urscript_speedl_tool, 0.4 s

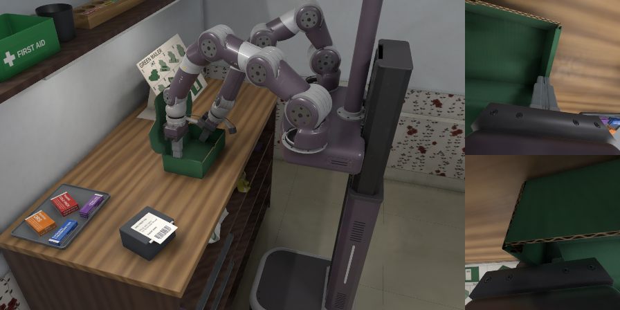R -122 886 1397, -41 88 25, -37 9 -93, 18. L -203 821 1180, -4 99 -9, -32 -10 -94, 0. Base. Camera 908, 0 57 82, 100 1 0

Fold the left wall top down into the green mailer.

speedl(in_tool([0.002, -0.001, 0.001, -0.02, -0.01, 0.01]), a=5) # right
rq_move(166) # right
speedl(in_tool([0.000, 0.000, 0.000, 0.00, 0.00, 0.00]), a=5) # left
rq_move(241) # left
set_base([0.000, 0.000, 0.000])
